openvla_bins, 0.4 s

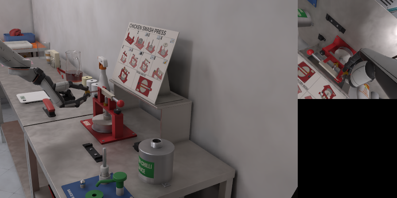R -287 -30 1412, 87 -13 47, 5 98 18, 7, tips 21 51 177, 33 79 178, 8 79 178, -14 61 80, -31 59 72. Base. Camera 615, 2 -95 -33

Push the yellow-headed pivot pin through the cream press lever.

135 127 132 128 128 128 0 128 128 128 128 128 128 128 128 128 128 128 128 128 128 128 128 128 128
